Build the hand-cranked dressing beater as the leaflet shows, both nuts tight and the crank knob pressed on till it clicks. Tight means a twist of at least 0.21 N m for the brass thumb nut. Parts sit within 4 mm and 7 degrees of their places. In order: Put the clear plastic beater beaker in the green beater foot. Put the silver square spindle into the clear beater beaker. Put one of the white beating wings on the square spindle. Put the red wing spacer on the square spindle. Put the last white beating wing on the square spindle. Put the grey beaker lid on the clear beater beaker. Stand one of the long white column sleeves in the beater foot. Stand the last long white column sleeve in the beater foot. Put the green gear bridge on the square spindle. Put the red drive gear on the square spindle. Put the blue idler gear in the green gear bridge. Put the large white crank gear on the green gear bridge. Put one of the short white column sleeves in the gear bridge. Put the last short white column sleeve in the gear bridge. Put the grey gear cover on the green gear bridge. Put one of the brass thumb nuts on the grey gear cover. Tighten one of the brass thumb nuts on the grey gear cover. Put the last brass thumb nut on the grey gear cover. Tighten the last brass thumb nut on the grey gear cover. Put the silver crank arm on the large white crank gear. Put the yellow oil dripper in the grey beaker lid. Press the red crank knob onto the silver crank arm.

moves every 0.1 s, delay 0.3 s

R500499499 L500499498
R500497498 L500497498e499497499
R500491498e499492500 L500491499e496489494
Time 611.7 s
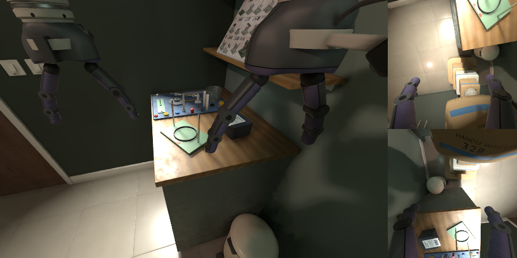C536 R524533289500600500401500488126t500426646i500574647e572474260 L451537311500600500599500511126t500575646i500426647e439479256 E493536

R500484498e499485500 L500483498e495481492
R500477498e497480498 L500477498e497476492
R500472499e494477494 L500472499e500475492
R500474499e494477495 L499473499e500477494
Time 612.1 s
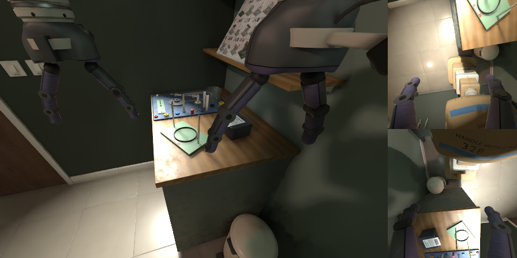C536 R524533289500600500401500488126t500426646i500574647e572474260 L451536311500600500599500511126t500575646i500426647e438478253 E493536

R500476499e496478497 L500475499e499478496
R500478499e498480500 L500478499e498479498
R500478499e498479500 L500478499e500480501
R500478499e498480501 L500478499e501481502
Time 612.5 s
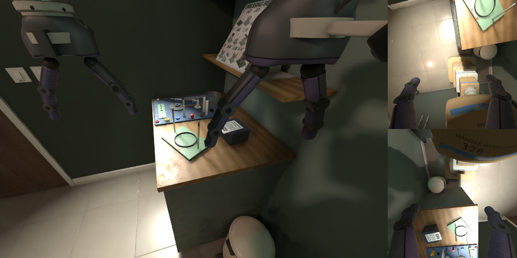C536 R524532290500600500401500488126t500426646i500574647e570473258 L451535312500600500599500511126t500575646i500426647e438477251 E493536

R500479499e499480502 L500479499e500480501
R500480499e500480502 L500480499e500480501
R500481499e501480503 L500480499e499480502
R500486498e504483508 L500486498e497482503
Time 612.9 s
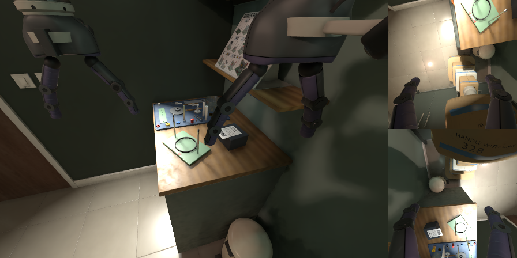C536 R524532291500600500401500489126t500426646i500574647e569473259 L451535313500600500599500511126t500575646i500426647e438477252 E493536

R500492499e503491506 L500493498e497490503
R500497499 L500497499
hold
hold
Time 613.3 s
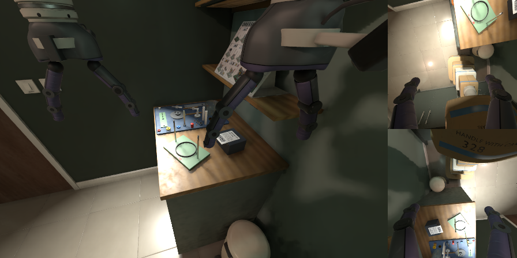C536 R524534291500600500401500488126t500426646i500574647e571474261 L451537314500600500599500511126t500575646i500426647e436477253 E493536

hold
hold
B500501499
B499503497
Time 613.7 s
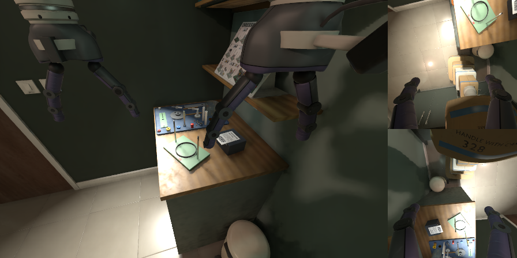C536 R524534291500600500401500488126t500426646i500574647e571474261 L451537314500600500599500511126t500575646i500426647e436477253 E493536

B498505494
B497507491
B496510488
B495513485
B494515483
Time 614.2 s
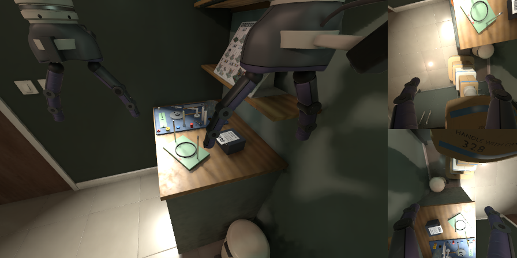C536 R524534291500600500401500488126t500426646i500574647e570474260 L451537314500600500599500511126t500575646i500426647e436477252 E493536

B493517480
B492519478
B491522475
B491525472
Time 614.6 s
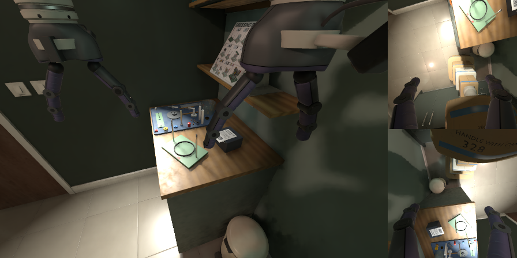C536 R524534291500600500401500488126t500426646i500574647e570474260 L451537314500600500599500511126t500575646i500426647e436477252 E493536

B490527469
B489528467
B489531465
B488533463
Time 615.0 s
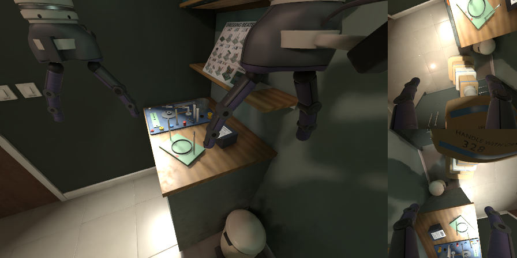C536 R524534291500600500401500488126t500426646i500574647e570474260 L451537314500600500599500511126t500575646i500426647e435477252 E493536

B487535460
B486537458
B486538456
B486540454
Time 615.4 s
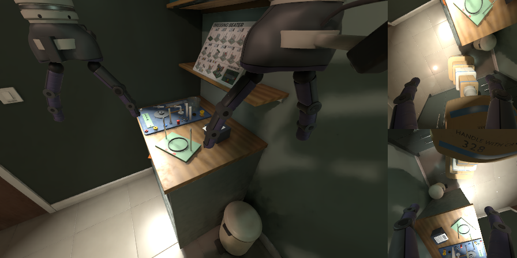C536 R524534291500600500401500488126t500426646i500574647e569474259 L451537314500600500599500511126t500575646i500426647e435477252 E493536

B485543451
B484544450
B483546448
B483548445
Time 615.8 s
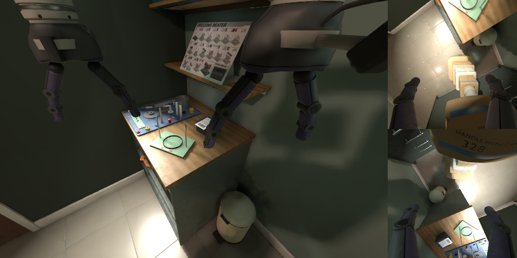C536 R524534291500600500401500488126t500426646i500574647e569474259 L451537314500600500599500511126t500575646i500426647e435477253 E493536

B483550443
B482551442
B481552441
B481553440
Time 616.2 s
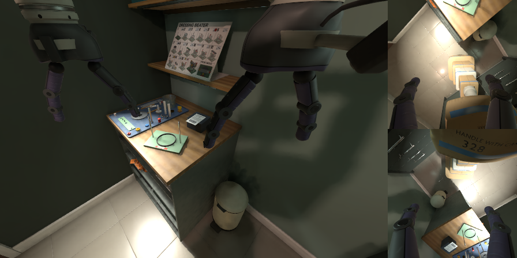C536 R524534291500600500401500488126t500426646i500574647e569474258 L451537314500600500599500511126t500575646i500426647e434477253 E493536

B481555438
B481556436
B481558435
B480559434
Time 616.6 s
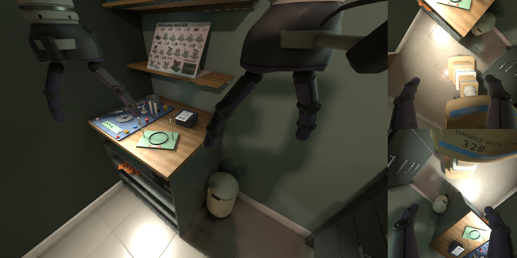C536 R524534291500600500401500488126t500426646i500574647e569474258 L451537314500600500599500511126t500575646i500426647e434477253 E493536

B480557435
B480559432
B480560432
B479561431
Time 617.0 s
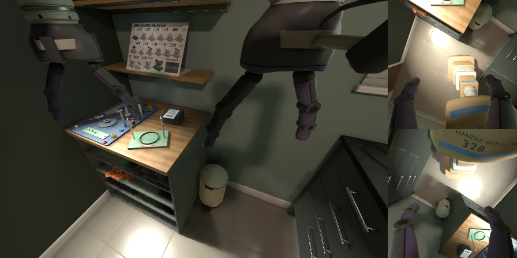C536 R524534291500600500401500488126t500426646i500574647e569474258 L451537314500600500599500511126t500575646i500426647e434477253 E493536

B479561431
B479562430
B479562430
B479562430
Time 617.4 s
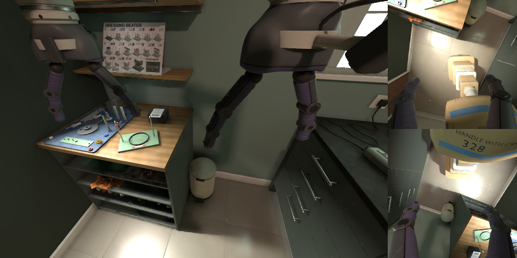C536 R524534291500600500401500488126t500426646i500574647e568474258 L451537314500600500599500511126t500575646i500426647e434477253 E493536

B479562430
B479563429
B479562429
B480562430
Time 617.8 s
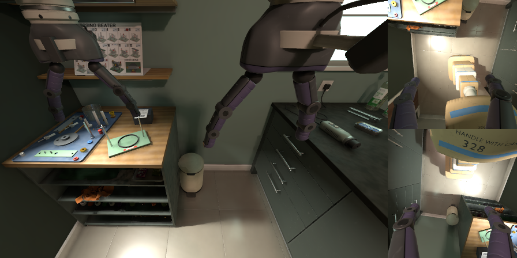C536 R524534291500600500401500488126t500426646i500574647e568474258 L451537314500600500599500511126t500575646i500426647e434477253 E493536

B480562430
B479561430
B479560432
B480559434
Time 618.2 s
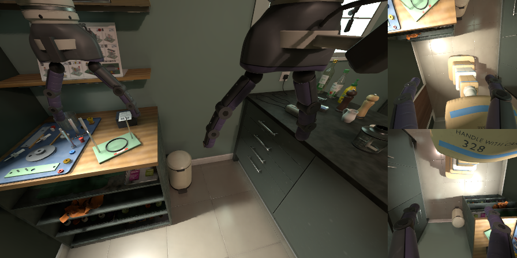C536 R524534291500600500401500488126t500426646i500574647e568474258 L451537314500600500599500511126t500575646i500426647e434477253 E493536

B480558434
B480559433
B481557436
B481556437
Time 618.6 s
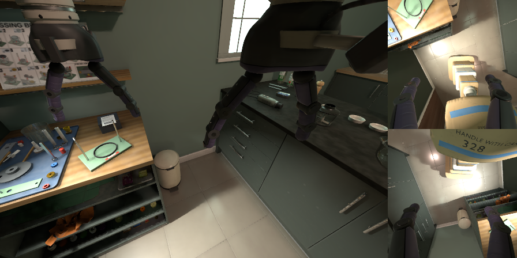C536 R524534291500600500401500488126t500426646i500574647e568474258 L451537314500600500599500511126t500575646i500426647e434477253 E493536

B481556436
B481555437
B482552441
B482551443
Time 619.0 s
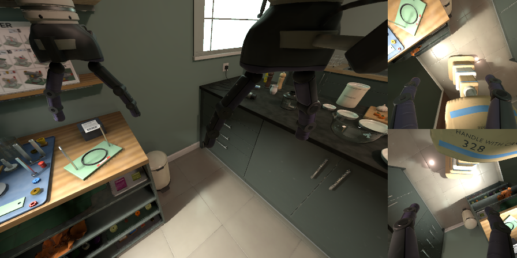C536 R524534291500600500401500488126t500426646i500574647e568474258 L451537314500600500599500511126t500575646i500426647e434477253 E493536

B482549444
B483548445
B484548446
B484544450
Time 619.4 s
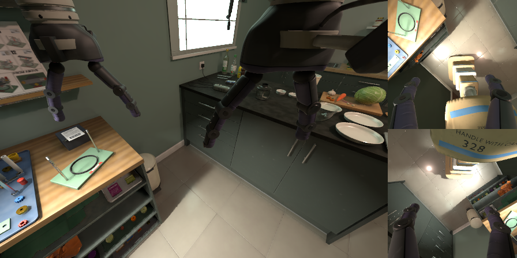C536 R524534291500600500401500488126t500426646i500574647e569474259 L451537314500600500599500511126t500575646i500426647e435477253 E493536

B484543450
B485542452
B486540455
B487537458
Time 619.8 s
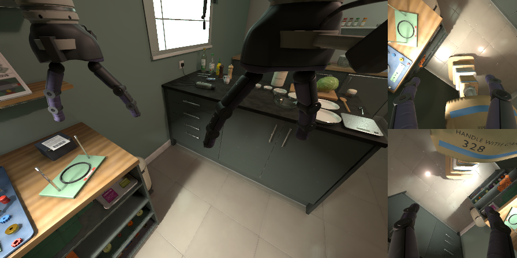C536 R524534291500600500401500488126t500426646i500574647e569474259 L451537314500600500599500511126t500575646i500426647e435477253 E493536

B487536458
B487534460
B488532464
B489530467
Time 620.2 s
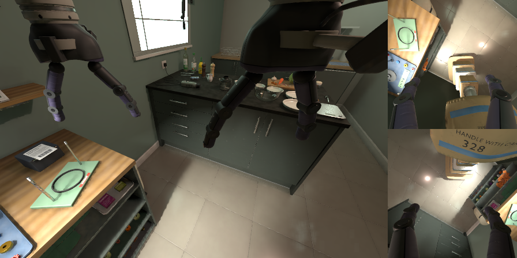C536 R524534291500600500401500488126t500426646i500574647e569474259 L451537314500600500599500511126t500575646i500426647e435477253 E493536

B490527469
B490526470
B491523474
B492521476
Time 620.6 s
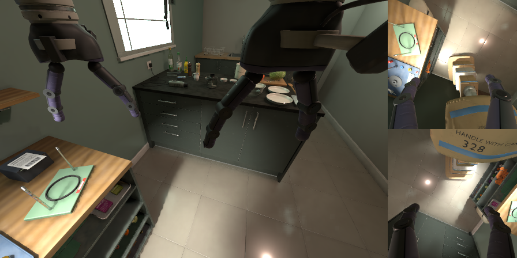C536 R524534291500600500401500488126t500426646i500574647e570474260 L451537314500600500599500511126t500575646i500426647e436477253 E493536

B493518479
B494516481
B495514484
B496511487
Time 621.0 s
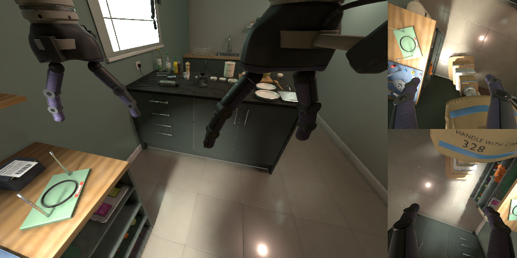C536 R524534291500600500401500488126t500426646i500574647e570474260 L451537314500600500599500511126t500575646i500426647e436477253 E493536

B496509490
B497506493
B499504496
hold
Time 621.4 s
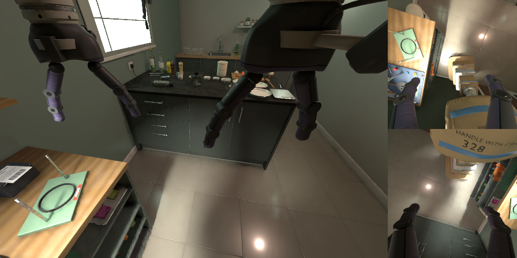C536 R524534291500600500401500488126t500426646i500574647e571474261 L451537314500600500599500511126t500575646i500426647e437477253 E493536

hold
hold
hold
hold
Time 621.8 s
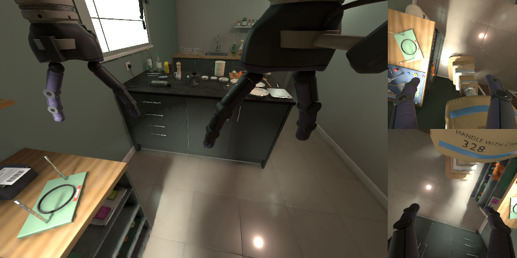C536 R524534291500600500401500488126t500426646i500574647e571474261 L451537314500600500599500511126t500575646i500426647e437477253 E493536

hold
hold
R511499500
R523499501e519498491
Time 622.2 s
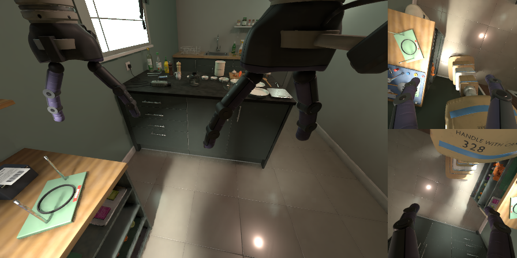C536 R524534291500600500401500488126t500426646i500574647e571474261 L451537314500600500599500511126t500575646i500426647e437477252 E493536

R534499502e525498485
R540499502e525500489
R533499503e520502497
R523501503e513503501
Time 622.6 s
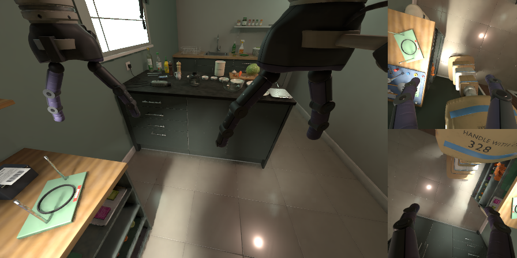C536 R533534292500600500401500488126t500426646i500574647e578473258 L451537314500600500599500511126t500575646i500426647e437477252 E493536

R512501501
hold
hold
hold
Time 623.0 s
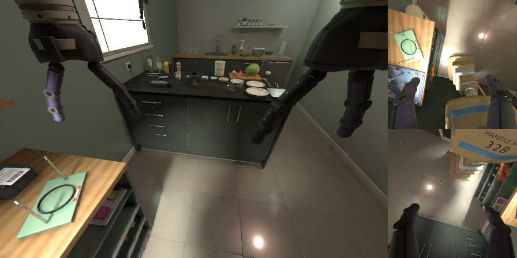C536 R544534294499600500401499488126t500426646i500574647e585474257 L451537314500600500599500511126t500575646i500426647e436477253 E493536

hold
hold
E507499
E527498
E558496
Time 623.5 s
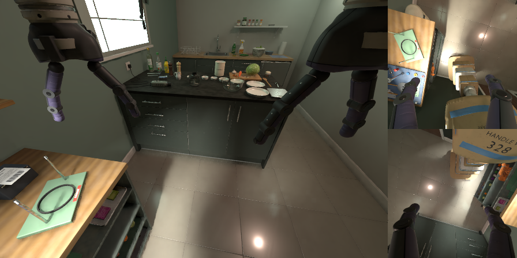C536 R544534294500600500401500488126t500426646i500574647e585474257 L451537314500600500599500511126t500575646i500426647e436477252 E493536

E591493
E619491
E638489
E647489
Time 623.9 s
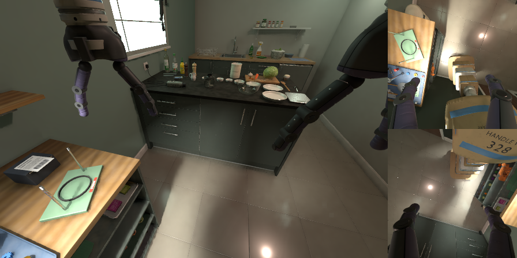C535 R556534283500600500400500508126t500426646i500574647e589475239 L469537322500600500600500492126t500575646i500426647e442478264 E505535

E643489
E626490
E599492
E565495
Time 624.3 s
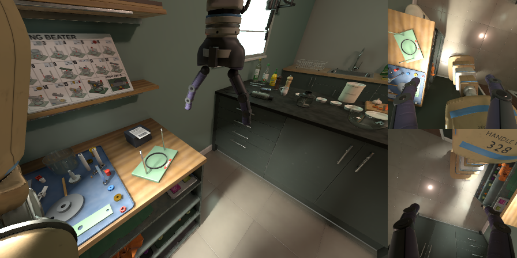C532 R577535241500600500423500564126t500426646i500574647e579476186 L528538322500600500577500436126t500575646i500426647e474479291 E540533

hold
hold
hold
hold
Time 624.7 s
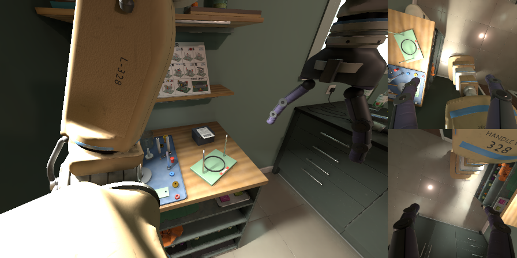C531 R577536214500600500450500587126t500426646i500574647e559476161 L559539307500600500550500413126t500575646i500426647e497479296 E560531

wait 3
L499498498
L503496491498503498500
L508491479495509495500
L512485465492514492500
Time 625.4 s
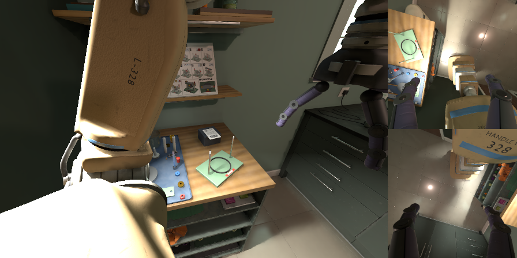C531 R577536213500600500451500587126t500426646i500574647e558476160 L560539306500600500549500413126t500575646i500426647e498479296 E561531

L514476450489518490500
L512464436486522487500e493498510
L506451427483526483500e488497514
L494437422480529481500e488498517
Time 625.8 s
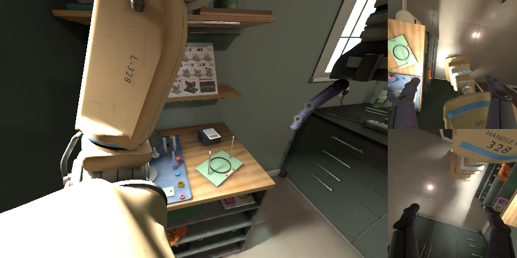C531 R577536213500600500451500587126t500426646i500574647e558476160 L565534294507599491534489407126t500575646i500426647e497479297 E561531

L478423421478530479500e487498518
L461413427478530477500e486498519
L444406435477531476500e485499520
L429406449477531477500e486501521
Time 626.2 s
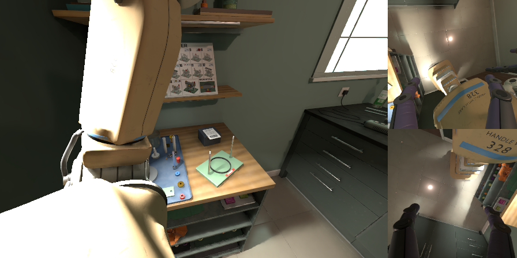C531 R577536213500600500451500587126t500426646i500574647e558476160 L566511261521590462490463408126t500574646i500426647e491477302 E561531

L420412466479529478500e487502520
L418422481481526480500e489503519
L420433492483523482500
L429449500486520485500
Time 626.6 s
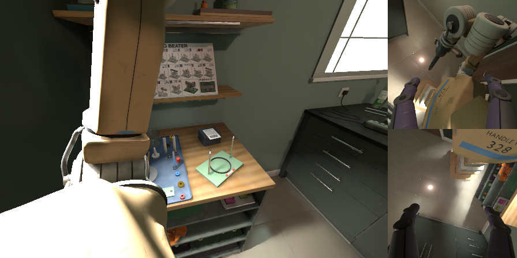C531 R577536213500600500451500587126t500426646i500574647e559476161 L540472235523565427439452438126t500574646i500426647e484477309 E561531

L444463503489516489500
L463477504492510493500
L481488502496505497500
hold
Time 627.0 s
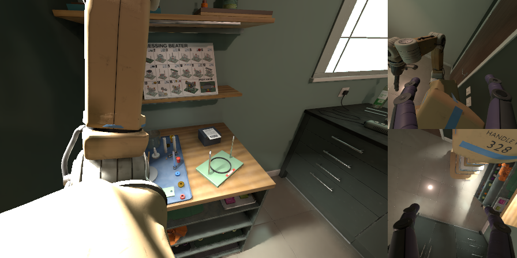C531 R577536213500600500451500587126t500426646i500574647e559476160 L509446232511543410413461470126t500574646i500426647e479477314 E561531

hold
hold
L498499499
hold
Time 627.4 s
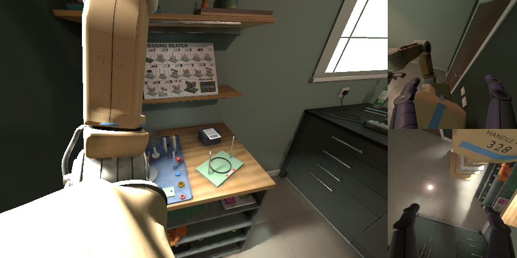C531 R577536213500600500451500587126t500426646i500574647e559476160 L502441233507538408409464478126t500574646i500426647e479477315 E561531

L498499499
L497498499
hold
hold
hold
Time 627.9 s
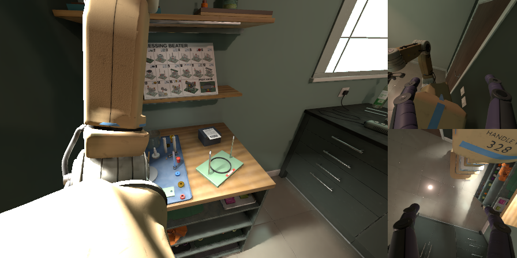C531 R577536213500600500451500587126t500426646i500574647e559476160 L501441233507538408409463478126t500574646i500426647e479477315 E561531

L497500498500501500500
L493501496501503499500
L484505493502507497500
L472510489504513494500
L459515487506519492500
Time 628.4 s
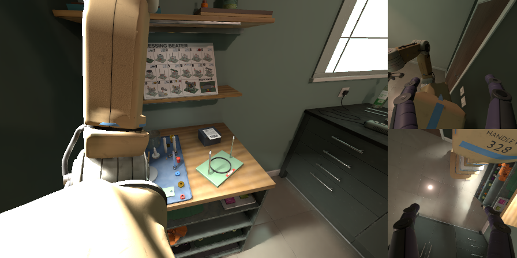C531 R577536213500600500451500587126t500426646i500574647e559476160 L500441232505538408409464480126t500574646i500426647e479477314 E561531

L448519489507524490500
L436523495507530487500
L428527506507535484500
L422530519505540481500
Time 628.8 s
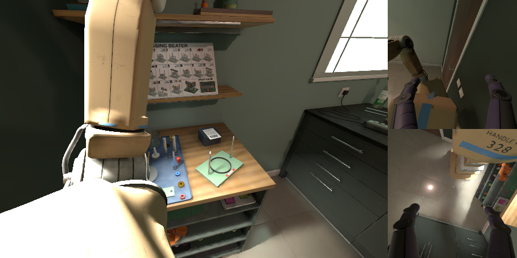C531 R577536213500600500451500587126t500426646i500574647e559476160 L483448227487546412403476502126t500574646i500426647e482478314 E561531

L422532534502543479500
L428534550500545478500e523506494
L437536565497547476500e525506492
L451537574493547475500e525507493
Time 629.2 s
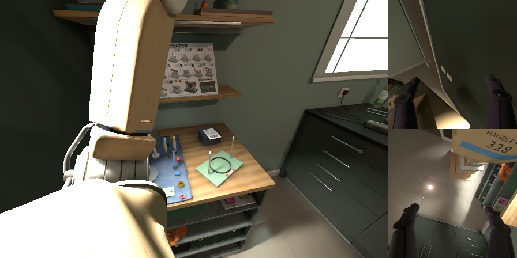C531 R577536213500600500451500587126t500426646i500574647e559476161 L451461236458559431415501553126t500574646i500426647e488479314 E561531

L459540581489545474500e521508496
L495501503499500500500
hold
hold
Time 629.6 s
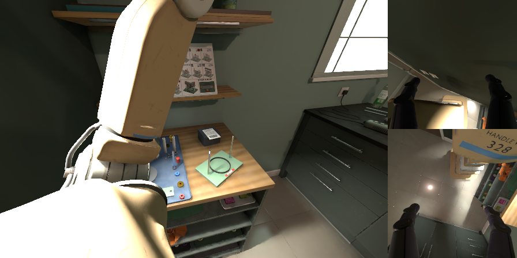C531 R577536213500600500451500587126t500426646i500574647e558476161 L436470250446567448441515580126t500575646i500426647e493481312 E561531

L500498501
hold
E503494
E513473
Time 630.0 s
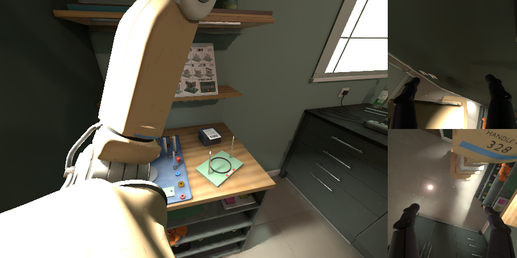C531 R577536213500600500451500587126t500426646i500574647e559476161 L436470251446566448441514580126t500575646i500426647e494481312 E561531

E528442
E544408
E556382
E562369
E562370
